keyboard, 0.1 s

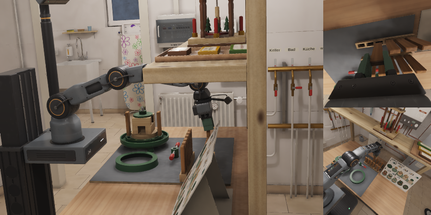R 165 469 1655, 17 98 -3, -16 0 -99, 30. Base. Camera 657, -1 22 97, 100 6 0

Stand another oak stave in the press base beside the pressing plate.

> a1 r3 w18 q2 x10
